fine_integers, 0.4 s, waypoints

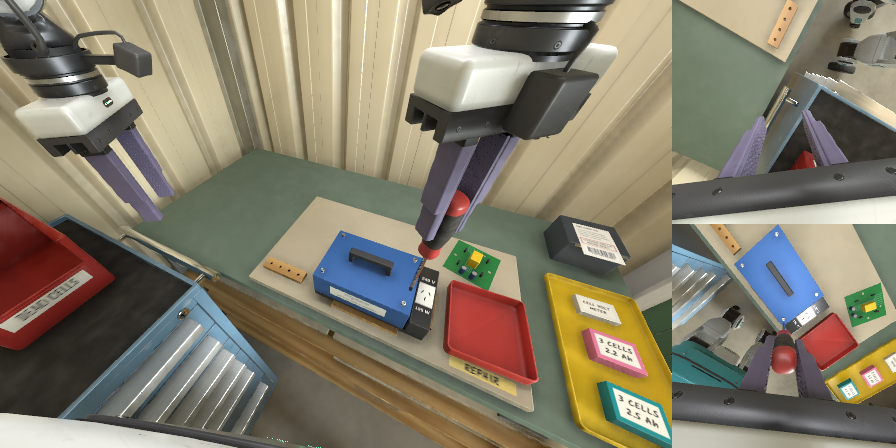R 355 -86 309, 0 0 -100, 45 -89 0, 29. L 400 350 257, 1 0 -100, -94 -34 0, 54. Base. Head 8 45. Camera 150 11 497, 70 10 -71, 14 -99 0
35478,-8602,30916,30515,7338,18,2857,39992,35021,25674,25748,-17991,118,5351,0,0,0,1383,7870

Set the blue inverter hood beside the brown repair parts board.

35469,-8632,30947,30532,7309,11,0,40036,34997,25681,25747,-17993,122,5351,0,1,-76,1387,7868
